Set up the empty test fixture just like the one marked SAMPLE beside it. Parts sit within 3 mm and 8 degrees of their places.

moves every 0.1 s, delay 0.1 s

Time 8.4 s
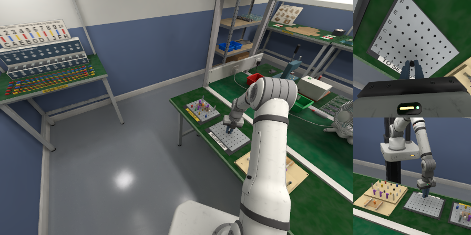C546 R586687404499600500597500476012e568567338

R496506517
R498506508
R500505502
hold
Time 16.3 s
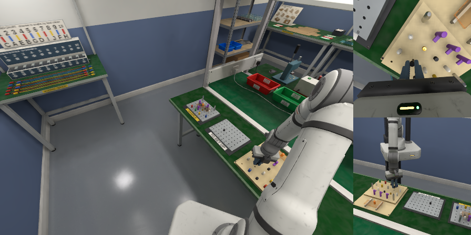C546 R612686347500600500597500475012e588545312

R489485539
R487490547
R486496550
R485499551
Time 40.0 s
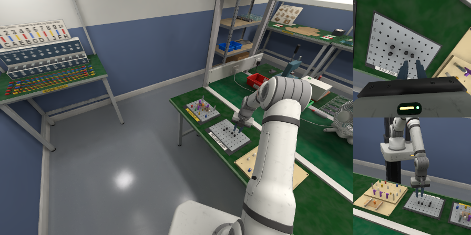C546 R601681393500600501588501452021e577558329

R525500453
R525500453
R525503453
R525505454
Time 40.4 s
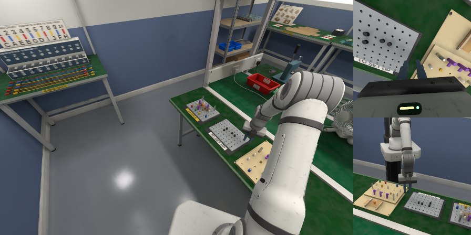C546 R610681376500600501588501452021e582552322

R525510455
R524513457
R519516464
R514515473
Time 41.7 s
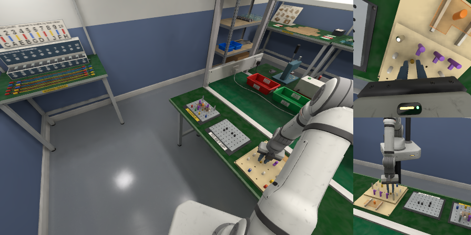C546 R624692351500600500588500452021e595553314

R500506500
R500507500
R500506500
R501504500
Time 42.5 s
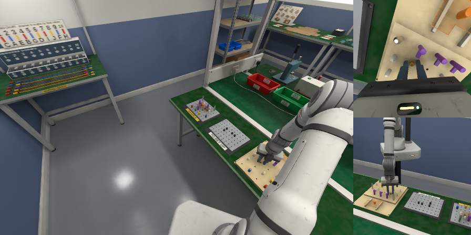C546 R624695351500600500588500452021e596555316

hold
hold
hold
hold
R500497500
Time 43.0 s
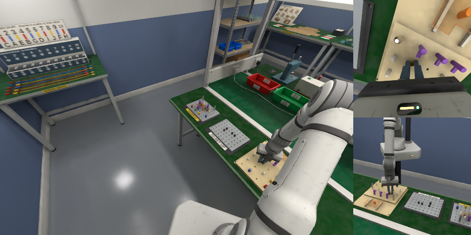C546 R624695351500600500588500452011e596555316

R500493500
R500488500
R499483501
R496480506
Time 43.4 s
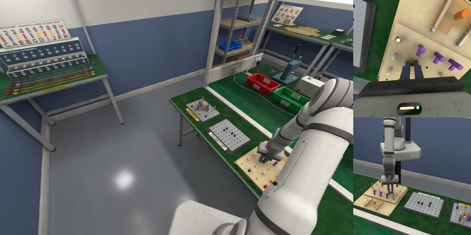C546 R624691351500600500588500452011e595552314

R491479513
R484482523
R478485532
R474490539
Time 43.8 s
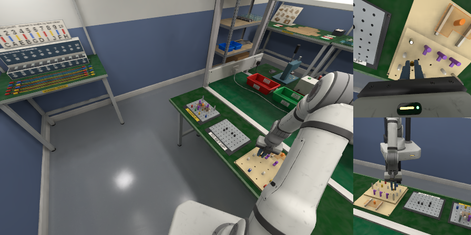C546 R618683359500600500588500452011e588549315

R472495542
R471499542
R471500542
R471501542
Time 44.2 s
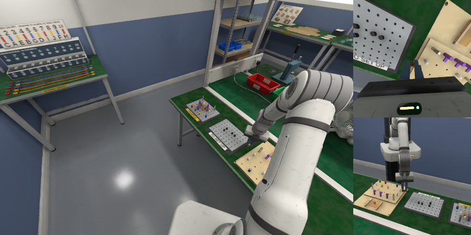C546 R607682376500600500588500452011e581552323

R471503542
R472507542
R473511540
R478513533
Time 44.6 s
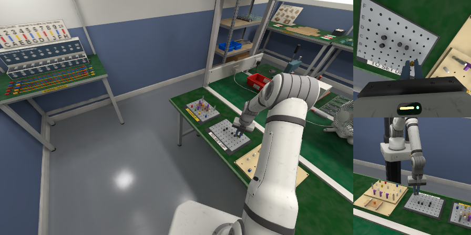C546 R595685393500600500588500452011e574560331

R483514524
R491512514
R496511506
R499507502
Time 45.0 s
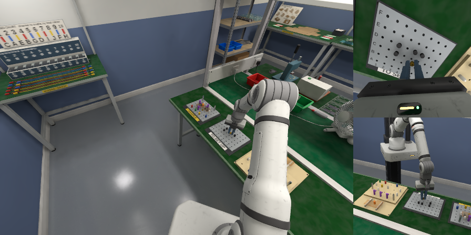C546 R591690400500600500588500452011e572566336

hold
hold
R500500499
hold
hold
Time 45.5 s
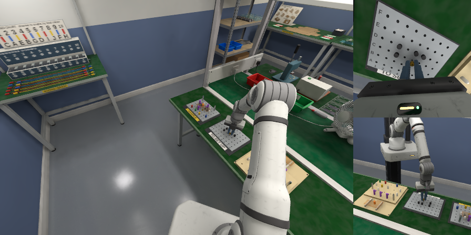C546 R591691400500600500588500452011e572567337

hold
R500500500
R500501500
R500503500
R500504500
R500505500
R500505500
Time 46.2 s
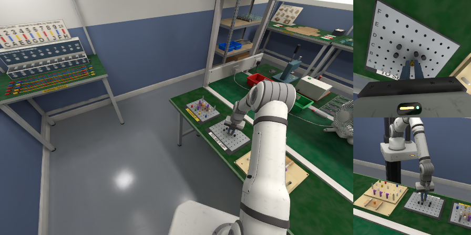C546 R591692400500600500588500452011e572568337

R500506499
R500506499
R500505500
R500502500
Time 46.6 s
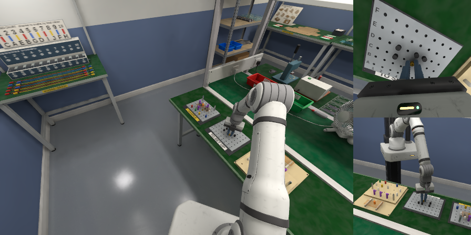C546 R591695400500600500588501452011e572569338

hold
hold
R500500500500500500510
R500500500500500500505
hold
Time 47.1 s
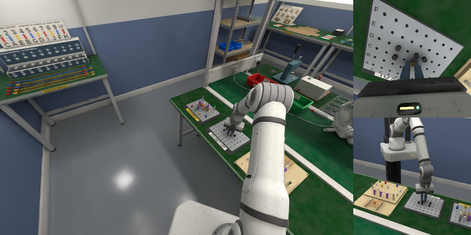C546 R591695400500600500588500452012e572569338

hold
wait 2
R500497500
R500493499
R500488499
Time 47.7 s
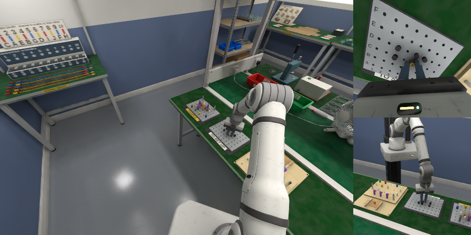C546 R591694400500600500588500452016e572569337

R500485499
R501483498
R504483494
R510487485
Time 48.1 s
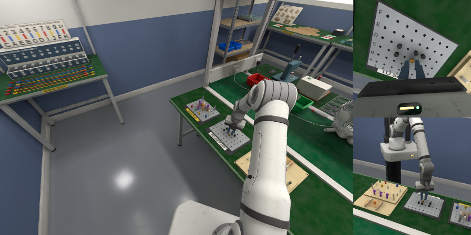C546 R591688399500600500588500452016e572564335

R517491476500500500505
R524496466
R529498459
R531500455
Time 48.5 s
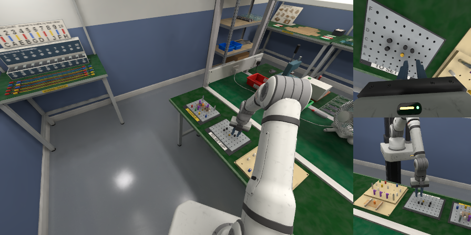C546 R598685389500600500588500452021e577558329

R532499455
R531500456
R529500458
R524502465
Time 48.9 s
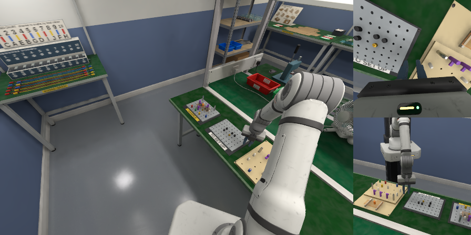C546 R611685371500600500588500452021e585552320

R518503473
R511505484
R505505493
R501504498
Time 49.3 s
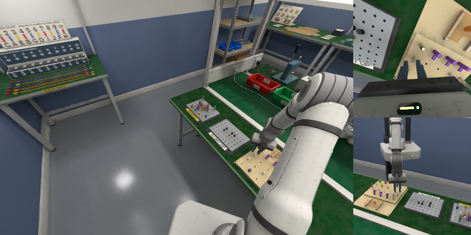C546 R618687361500600500588500452021e589552318

R500503500
hold
hold
hold
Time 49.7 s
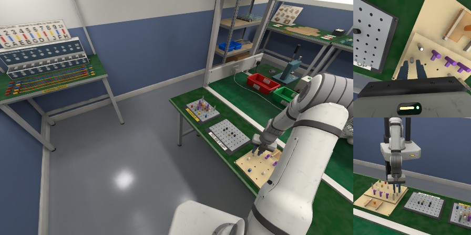C546 R618688361500600500588500452021e589552318

R499501500
R499504500
R499507500
R500510500
R500511500
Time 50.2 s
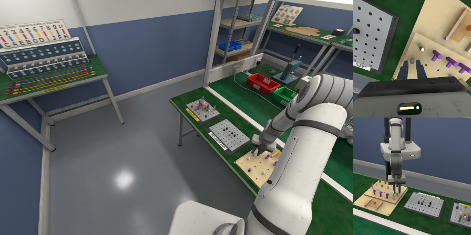C546 R617690361500600500588500452021e590554319

R500510500
R500507500
R500504500
hold
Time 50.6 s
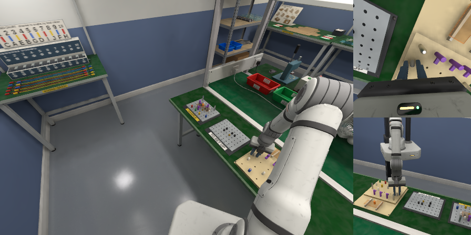C546 R617694361500600500588500452021e591556321

hold
R500500500500500500479
hold
hold
hold
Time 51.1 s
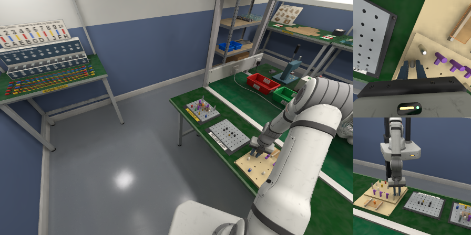C546 R617694361500600500588500452012e591556321

hold
hold
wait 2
R500497500
R500493500
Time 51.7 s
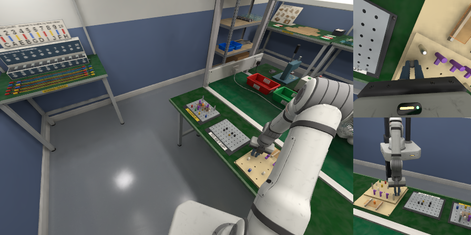C546 R617694361500600500588500452011e591556321

R500488500
R499486501
R495485505
R489486512
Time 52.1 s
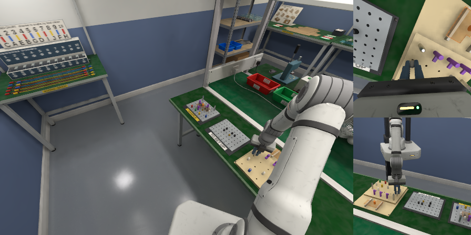C546 R617689362500600500588500452011e589553319

R481490522
R475495530
R470498536
R467499538
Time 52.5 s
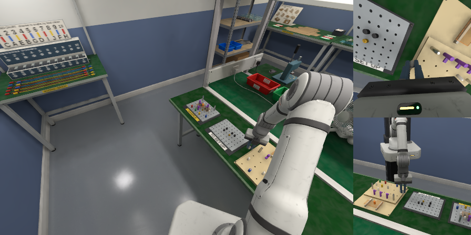C546 R608686373500600500588500452011e582553323

R466500539
R466500539
R467500539
R467499539
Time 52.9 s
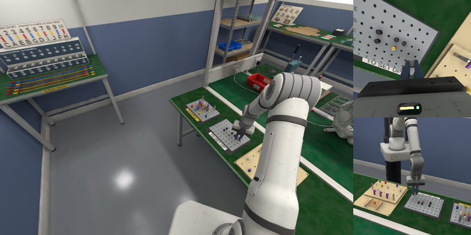C546 R594686389500600500588500452011e573558330

R467501538
R469503536
R474505530
R481507523
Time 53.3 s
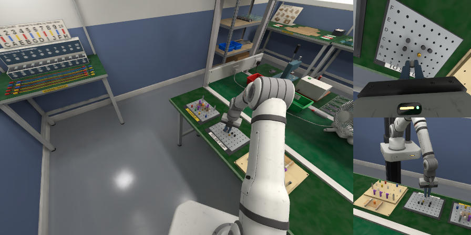C546 R583686402500600500588500452011e568563335

R489507513
R495507506
R499505501
R500504500
